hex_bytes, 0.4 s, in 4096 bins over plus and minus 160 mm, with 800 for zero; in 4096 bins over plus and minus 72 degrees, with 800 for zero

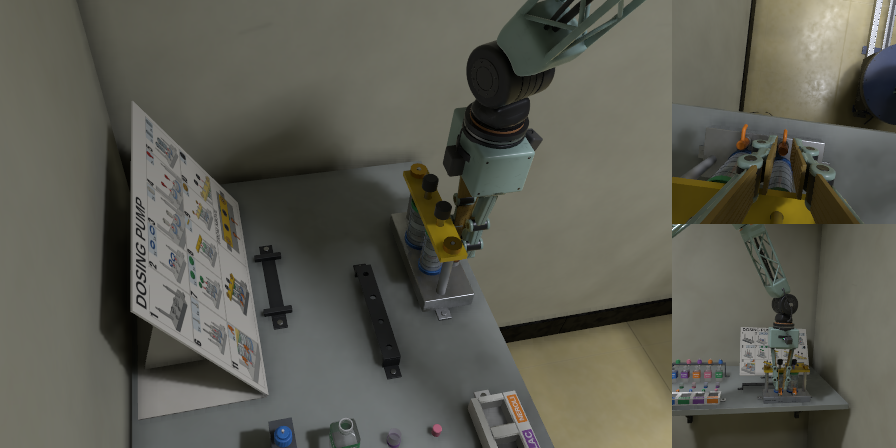R 246 797 718, 0 100 0, 21 0 -98, 22. Base. Camera 885, 3 73 68, 100 -4 0

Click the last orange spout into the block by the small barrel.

800801883800800800DFF800800800
